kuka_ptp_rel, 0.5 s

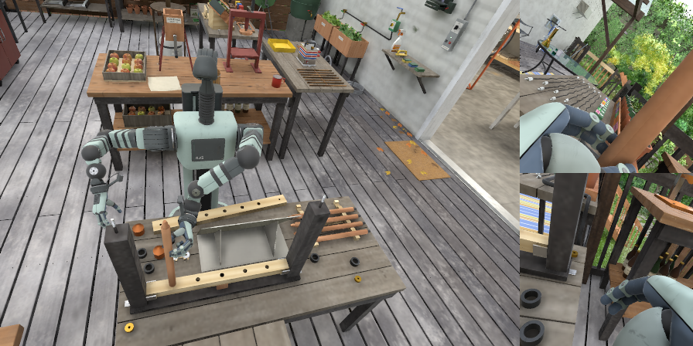R joints 123 135 76 137 68 4 -54, 299 -400 821, 21 45 -87, 91 -42 0, 65, tips 13 0 104, 20 78 105, 5 78 105, -8 34 55. L joints 113 -14 59 86 41 65 79, 580 -185 981, 58 -82 1, -82 -58 1, 20, tips 16 -23 104, 20 -55 105, 4 -55 105, -9 -36 47. Torso joints 610. Base. Camera 1093 -147 1814, -67 29 -68, 26 95 15

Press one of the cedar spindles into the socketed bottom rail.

R: PTP_REL {A1 0.00, A2 -0.09, A3 0.01, A4 0.03, A5 0.01, A6 0.03, A7 0.11}
R: GRIP(65.6)
L: PTP_REL {A1 -0.40, A2 -0.22, A3 -0.63, A4 -0.26, A5 -0.65, A6 0.19, A7 -0.10}
L: GRIP(4.2)
L: SET_thumb({thumb_x 2.1, thumb_y -9.0, thumb_z -8.1})
L: SET_index({index_x -0.9, index_y 5.7, index_z -2.9})
L: SET_middle({middle_x 0.2, middle_y 4.9, middle_z -3.0})
